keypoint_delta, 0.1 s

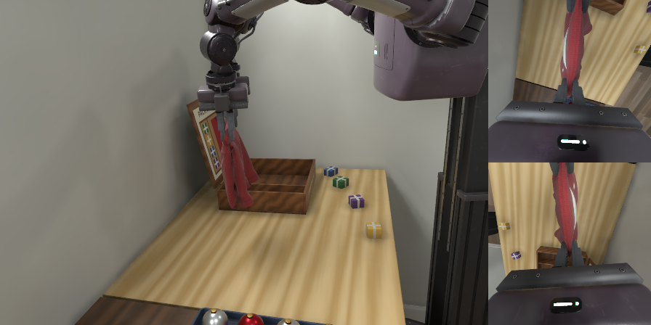R -53 252 1041, 0 99 -11, -100 0 4, 7. L -59 252 914, 0 99 13, 100 0 -5, 8. Base. Camera 604, -3 33 94, 100 8 0

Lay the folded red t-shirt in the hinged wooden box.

R500500501496500500505499499 L500500501496500499505500499 B500500443
